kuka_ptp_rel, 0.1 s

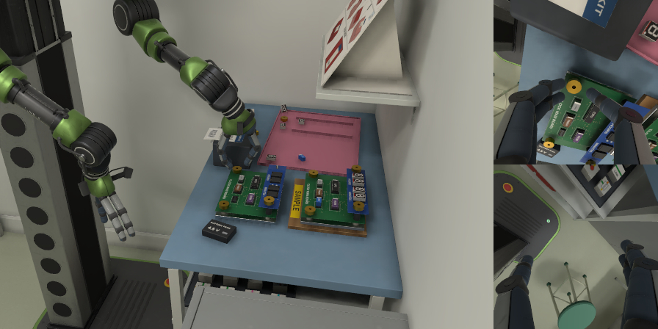R joints 1 -37 91 19 -71 31, 147 -205 783, 26 -13 -96, 70 -65 28, 126, tips 0 -75 146, 12 74 147, -12 74 147. L joints -39 -3 81 -38 -58 -111, 416 25 861, 0 0 -100, 96 27 0, 31, tips 0 24 146, 12 -23 147, -12 -24 147. Torso joints 827. Base. Camera 600 -1062 1503, -13 85 -51, 99 15 2

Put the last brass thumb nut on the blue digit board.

L: PTP_REL {A1 2.66, A2 -0.72, A3 2.91, A4 0.47, A5 -2.12, A6 -0.89}
L: GRIP(30.9)
